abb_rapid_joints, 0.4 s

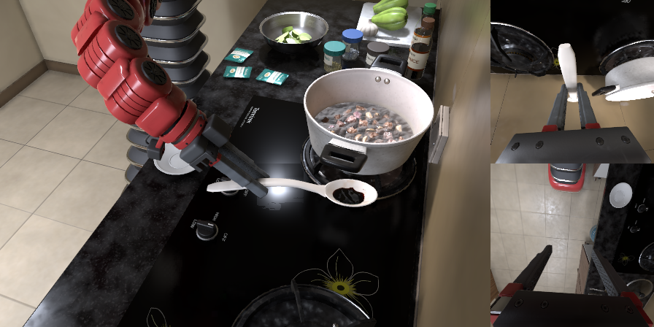R joints 7 37 -23 4 17 -40 46, 602 116 380, 0 0 -100, 0 100 0, 80. L joints 51 23 -18 5 -57 -30 84, 590 617 179, -15 69 -71, -98 -21 -1, 18. Torso joints 875. Camera 1011 768 665, -66 -27 -70, -34 94 -4
T_ROB_R: MoveAbsJ [6.6,36.8,-23.0,3.9,16.5,-39.7,45.8], vmax, fine, tool0;
T_ROB_R: g_MoveTo 80.0;
T_ROB_L: MoveAbsJ [50.6,22.8,-18.0,5.4,-56.9,-29.5,84.3], vmax, fine, tool0;
T_ROB_L: g_MoveTo 17.5;
Set_torso [875.5];

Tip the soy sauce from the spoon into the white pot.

T_ROB_R: MoveAbsJ [6.7,36.8,-23.0,3.9,16.5,-39.7,45.8], vmax, fine, tool0;
T_ROB_L: MoveAbsJ [60.8,17.9,-26.8,11.8,-73.9,-31.5,65.1], vmax, fine, tool0;
T_ROB_L: g_MoveTo 0.2;
